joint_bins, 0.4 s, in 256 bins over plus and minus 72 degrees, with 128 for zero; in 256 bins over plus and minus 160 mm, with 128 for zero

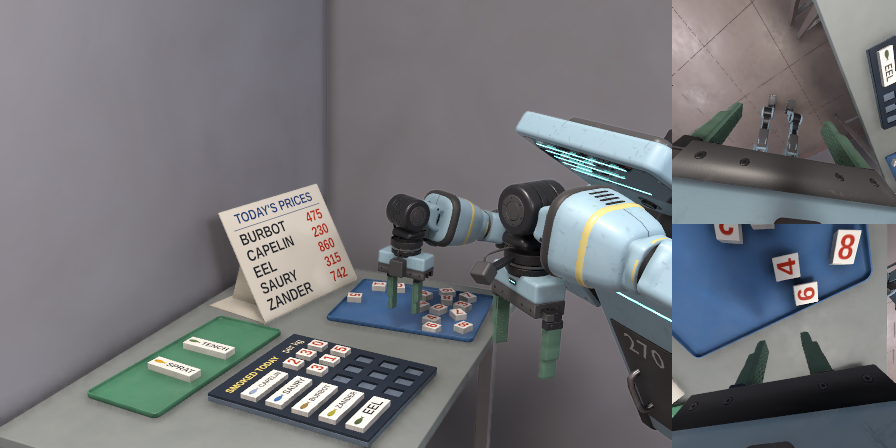R joints -13 74 54 115 84 -105 -25, 332 -544 73, 2 1 -100, -60 80 -1, 46. L joints 145 23 -89 101 -63 96 -100, 428 62 249, 0 0 -100, 0 -100 0, 110. Torso joints 393. Base. Camera 1025 956 741, -32 -90 -28, -94 33 0

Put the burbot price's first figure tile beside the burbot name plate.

100 109 155 135 125 129 117 107 128 128 128 128 128 128 128 255 127 128 128 128
